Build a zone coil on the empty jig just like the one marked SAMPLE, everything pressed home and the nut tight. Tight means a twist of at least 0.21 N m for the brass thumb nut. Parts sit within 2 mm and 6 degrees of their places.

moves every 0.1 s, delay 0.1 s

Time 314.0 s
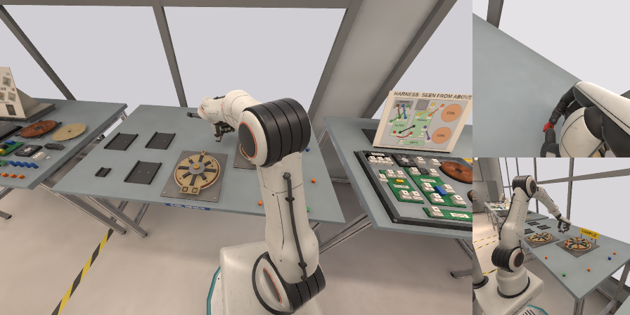C547 R475643414499600502529498596002t524550654i526581657m509564589r486560580l469559572e515541295 E492547

R478482445498497500500
R479483446498496500500
R478485445498496500500
R478486444498497500500
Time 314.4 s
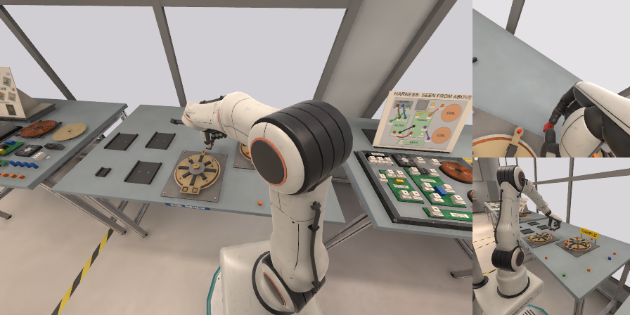C547 R465636391499600502524498597002t524550654i526581657m509564589r486561579l469559572e520535279 E492547

R478489445498497500500
R478493444498496500500
R478499443498496500500
R478505444498497500500
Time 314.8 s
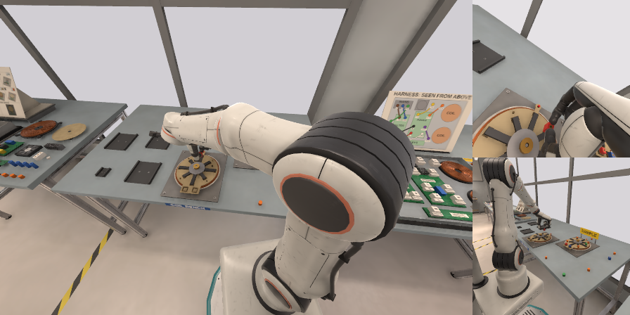C547 R455633367499600502519498598002t524550654i526581657m509564589r486561579l469559572e526532267 E492547

R478513446498497500500
R479519448498496500500
R482522454
R485521462498498500500
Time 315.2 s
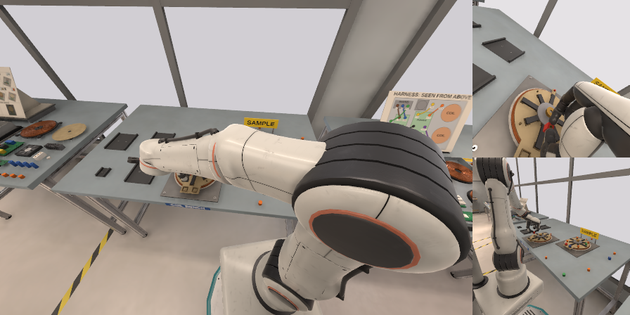C547 R447639347499600502515498599002t524550654i526581657m509564589r486561579l469559572e528532264 E492547

R490517475498498500500
R495513486
R499507494
hold
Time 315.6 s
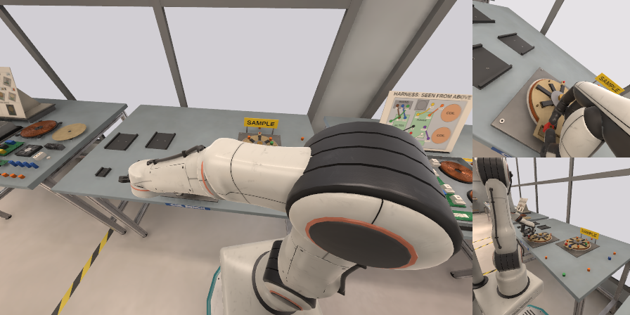C547 R444646338499600501514499599002t524550654i526581657m509564589r486561579l469559572e526532264 E492547

hold
hold
hold
hold
R501500500
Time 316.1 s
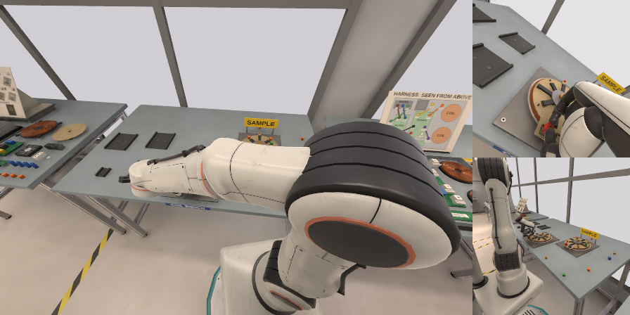C547 R443646338499600501514500599002t524550654i526581657m509564589r486561579l469559572e526532264 E492547

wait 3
R501501500499499500500
R501502501
R502503501
R502504500
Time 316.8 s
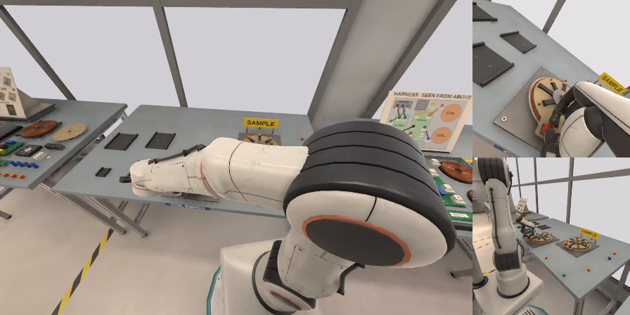C547 R443647338499600500513501599002t524550654i526581657m509564589r486561579l469559572e525532265 E492547

R501505500
R501504500
R501504500
R501504500
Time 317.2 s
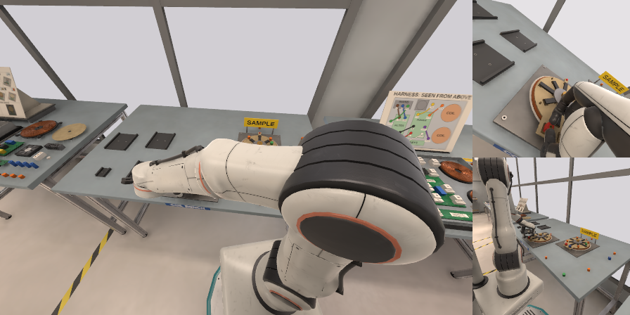C547 R443649338499600500513500599002t524550654i526581657m509564589r486561579l469559572e524532265 E492547

hold
R501502500500500499500
R500501500
R500500499
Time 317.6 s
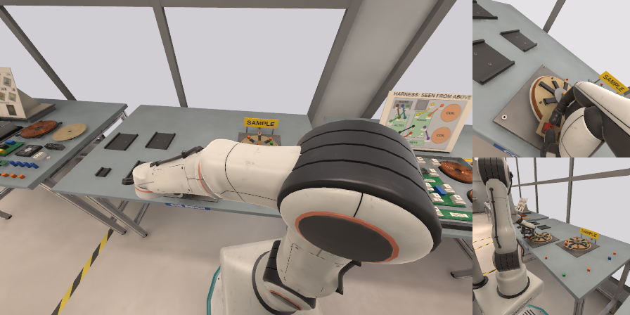C547 R443649338500600500513500599002t524549654i526581657m509564589r486561579l469559572e524532265 E492547

R501498500
R501497500
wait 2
Rt501507497i501493496
Rt500499500i500499500
Ri500501500
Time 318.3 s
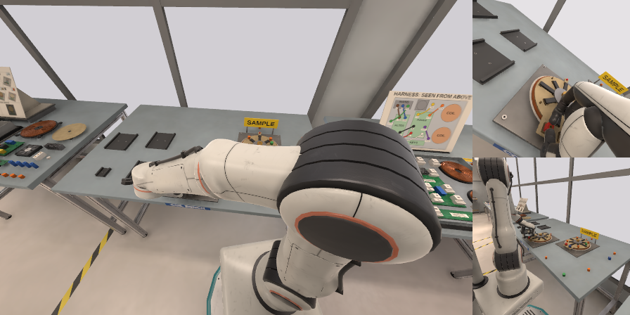C547 R444649338500600500513500599002t524549655i526581657m509564589r486561579l469559572e524532265 E492547

Rt500499500i500502500
R501497500t500498499i500502499
R501494500t500497499i500503499
R501490500t500492500i499509500m500499506r500498505l501498505
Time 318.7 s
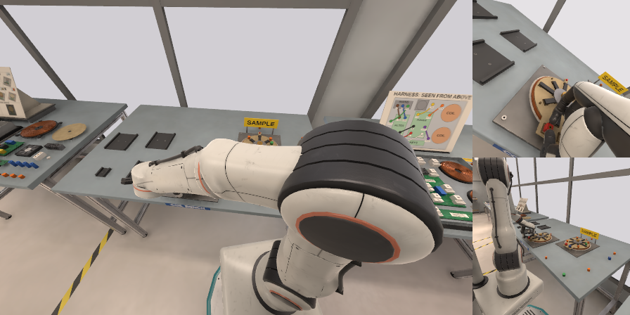C547 R444648338500600500513500599006t524547654i526584657m509564589r486561579l469559572e525532265 E492547

R502487501t500494500m500499508l500498504
R506485506500498500500m500500508r500497509l501498508
R512483515500497500500m500500508r500499506l501499504
R524482529500495500500i500501499m500499507r500500505
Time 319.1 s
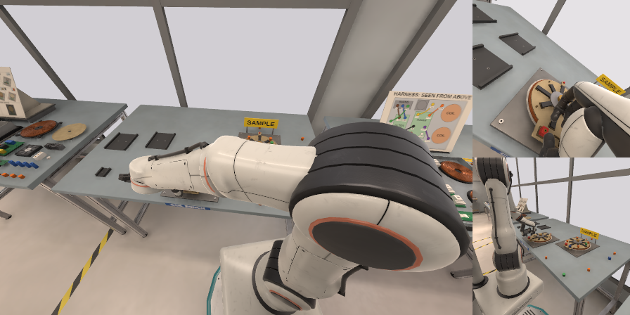C547 R445642340500600500511500599016t524540654i525592657m509563598r486558587l469556579e529532263 E492547

R533481541500492500500t500501500m500499505r500500503l500500502
R539482547500491500500r500500503
R539483548500491500500m500500502r500500503l500500502
R540484549501491500500r500499502l500500502
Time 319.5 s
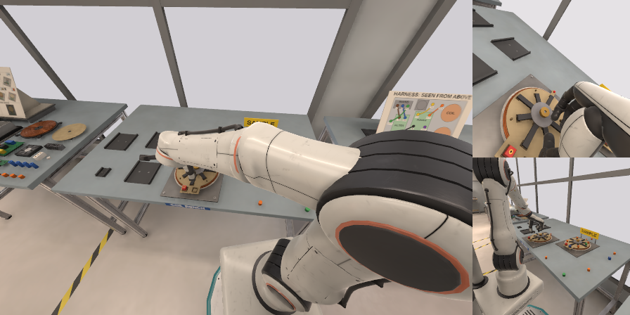C547 R458634358500600499499501600015t524541654i525593656m509562604r486558592l469556581e534532260 E492547

R540485550502491500500l501500502
R540486550502491500500l501500502
R541487550502491500500l501499502
R541488550502491500500
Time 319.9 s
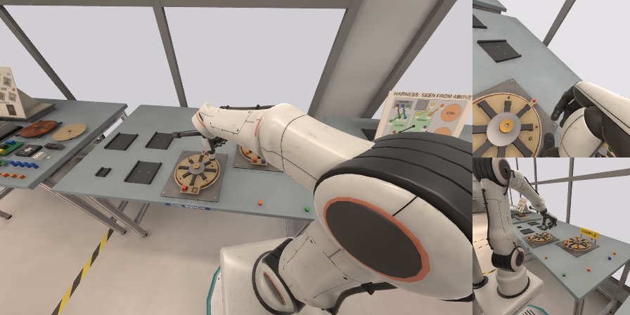C547 R475628379500600499484501599015t524541654i525593656m509562606r486557593l470556584e532532263 E492547

R541489551502491500500
R540490550501491500500
R541491550501491500500
R541492550502491500500
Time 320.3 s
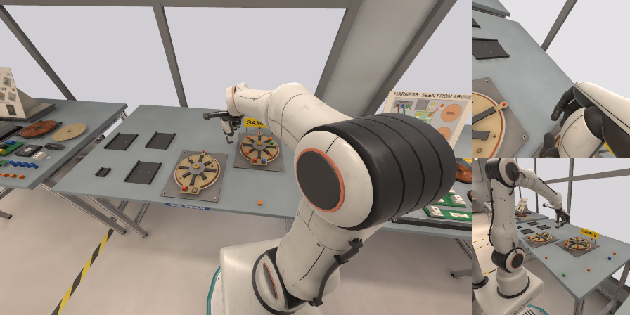C547 R492624401501600499470501595015t524541654i525593656m509562606r486557594l470555585e530533277 E492547

R541493550502491500500
R540494550501491500500
R540496550501491501500
R540497550501491501500
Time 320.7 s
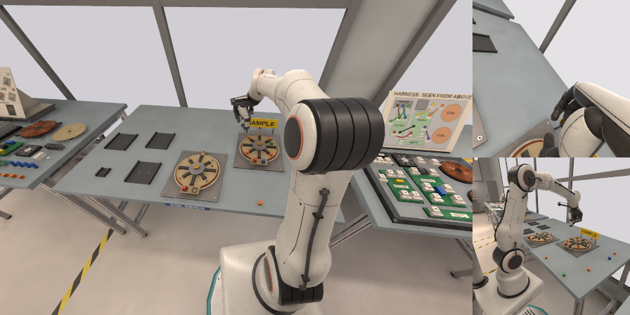C547 R509621423501600499456501590015t524541654i525593656m509562606r486557594l470555585e533540297 E492547

R540499549502491500500
R536503545502492500500
R534506542501493500500
R530511538501494501500
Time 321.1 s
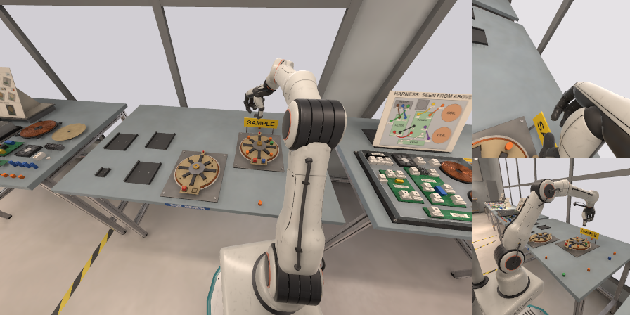C547 R525621444501600500444501583015t524541654i525593656m509562606r486557594l470555585e540555320 E492547

R526515533501494501500
R520520525501495500500
R513528515
R505535507501499500500
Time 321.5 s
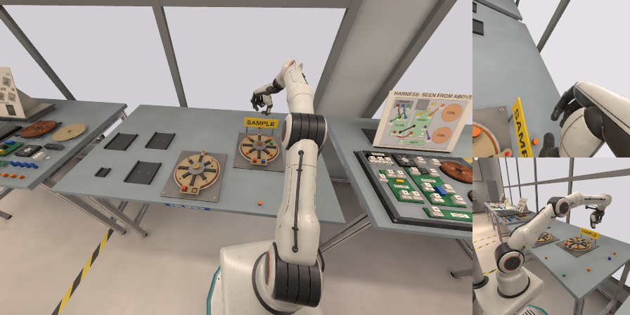C547 R535629457500600500438501578015t524541654i525593656m509562606r486557594l470555585e545571333 E492547

R502537503
R502534502
R502527501501500500500
R501517501
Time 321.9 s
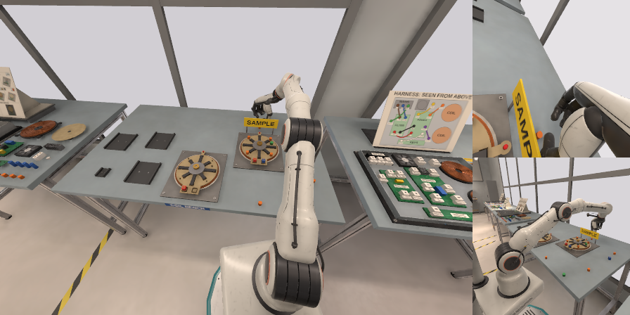C547 R536643459500600500437500578015t524541654i525593656m509562606r486557594l470555585e545574335 E492547

R500507500
hold
hold
hold
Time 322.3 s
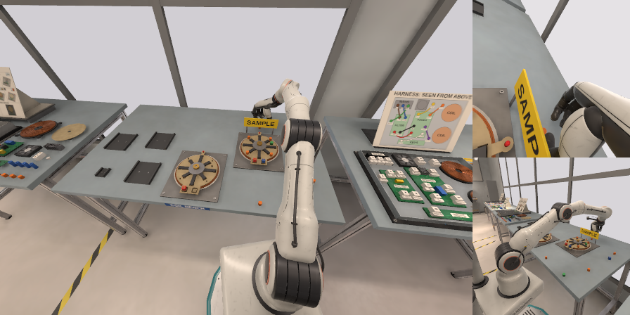C547 R537648460500600500437500578015t524541654i525593656m509562606r486557594l470555585e546575335 E492547

hold
R499499499
hold
R499498498
hold
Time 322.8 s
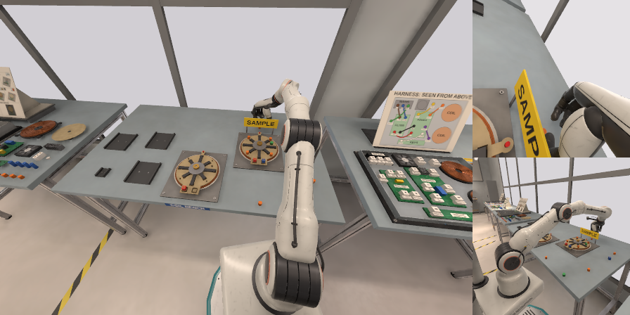C547 R536648459500600500437500578015t524541654i525593656m509562606r486557594l470555585e546574335 E492547

hold
hold
R500505499
R500510499
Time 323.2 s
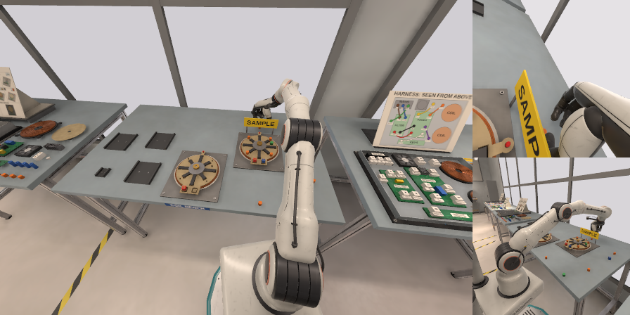C547 R536648459500600501437500578015t524541654i525593656m509562606r486557594l470555585e546574335 E492547

R500512499
R500511499
R500510499
R500508499
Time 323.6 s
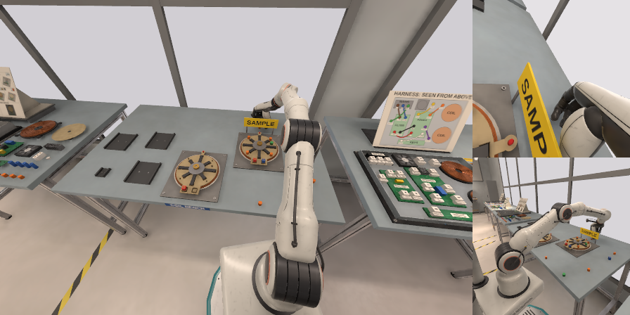C547 R536654459500600500437500577015t524541654i525593656m509562606r486557594l470555585e546575336 E492547

R500506499
R500505499
R500503499
hold
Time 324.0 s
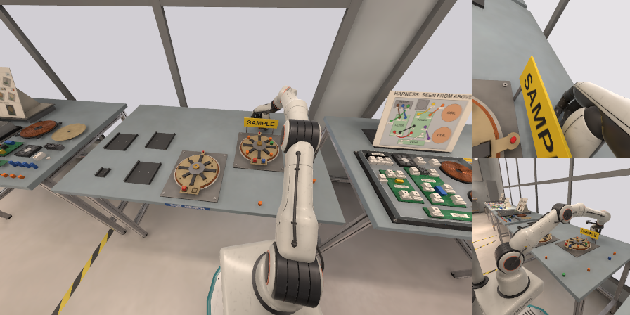C547 R536656459500600500437500578015t524541654i525593656m509562606r486557594l470555585e546576336 E492547

hold
Rt500502500i500498500
Rt500504500i500495500
hold
Rt500503500i500495500
Ri500495500
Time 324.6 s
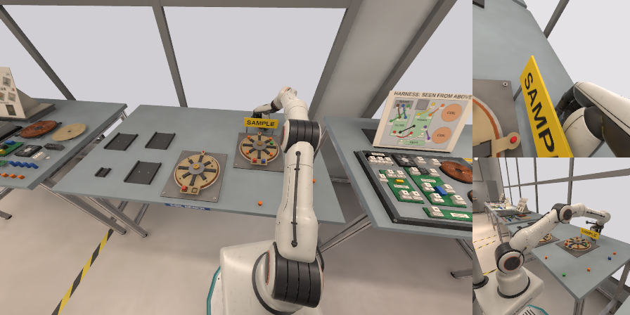C547 R536656459500600501437500578009t524545654i525588656m509562606r486557594l470555585e546576336 E492547

Rt500502500i500495500
Rt500503500i500495500
Rt500503500i500495500
Rt500504500i500495500
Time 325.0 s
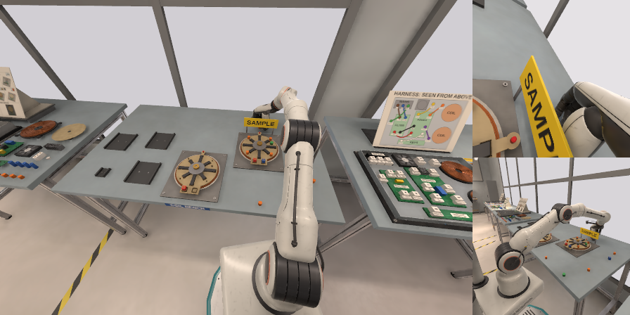C547 R536656459500600501437500578003t524547654i525582657m509562606r486557594l470555585e546576336 E492547

Rt500501499i500498498m500500499l500500499
Rt501507497i501493496m500500496r500500497l500501497
Rt502512494i503488493m500499495r500500496l501500496
Rt502513494i503487493m500500495r500500496l501501496
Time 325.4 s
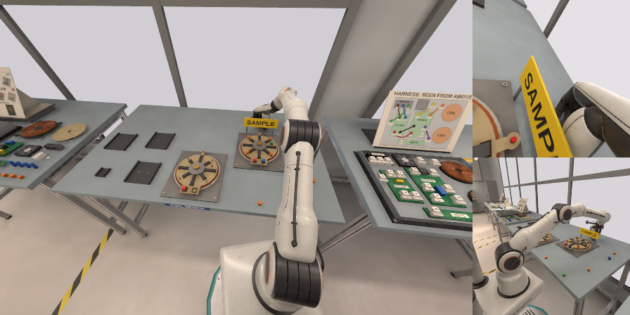C547 R536656459500600501437500578001t524549654i526580656m509562602r486557591l470556582e546576336 E492547

Rt502514494i503486493m500500495r500500496l501501496
Rm500500496r500500496l501501496
Rm500500496r499501496l500501497
Rm500500496r499501496l500501497
